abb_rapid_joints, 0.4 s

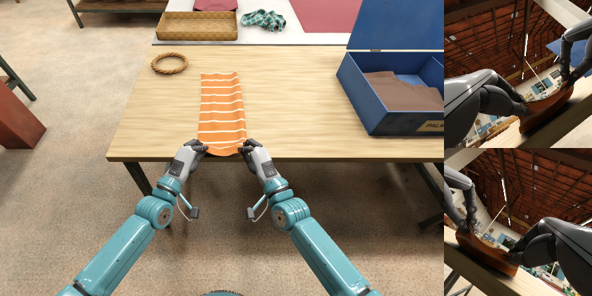R joints 7 10 -27 88 24 14 -8, 533 -63 47, 77 40 -50, 50 10 86, 0, tips 15 43 125, 22 50 126, 5 51 125. L joints 9 12 -29 87 28 15 -10, 535 57 48, 76 -42 -50, -50 11 -86, 0, tips 17 -40 126, 22 -53 127, 4 -48 126. Torso joints 314. Base. Head 0 52. Camera 141 0 563, 61 0 -79, 0 -100 0
T_ROB_R: MoveAbsJ [7.1,10.2,-26.9,87.5,24.2,14.3,-7.6], vmax, fine, tool0;
T_ROB_R: g_MoveTo 0.0;
T_ROB_R: Set_thumb [14.8,42.6,124.8];
T_ROB_R: Set_index [21.7,50.3,125.6];
T_ROB_R: Set_middle [5.0,50.9,125.0];
T_ROB_L: MoveAbsJ [8.6,11.5,-29.2,86.9,28.0,14.6,-10.1], vmax, fine, tool0;
T_ROB_L: g_MoveTo 0.0;
T_ROB_L: Set_thumb [16.7,-39.9,126.2];
T_ROB_L: Set_index [22.3,-53.2,126.5];
T_ROB_L: Set_middle [4.4,-48.4,126.2];
Set_torso [314.3];
Set_base [0.0,0.0,0.0];
Set_head [0.0,52.1];

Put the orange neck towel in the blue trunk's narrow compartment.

T_ROB_R: MoveAbsJ [5.4,3.9,-18.2,100.4,23.0,-10.9,-10.3], vmax, fine, tool0;
T_ROB_R: Set_thumb [21.1,85.1,98.8];
T_ROB_R: Set_index [17.8,20.8,108.5];
T_ROB_R: Set_middle [4.9,36.9,116.9];
T_ROB_L: MoveAbsJ [6.4,4.6,-19.0,99.9,26.8,-11.4,-13.2], vmax, fine, tool0;
T_ROB_L: Set_thumb [20.9,-88.7,99.2];
T_ROB_L: Set_index [17.1,-21.1,108.9];
T_ROB_L: Set_middle [5.2,-32.2,116.0];
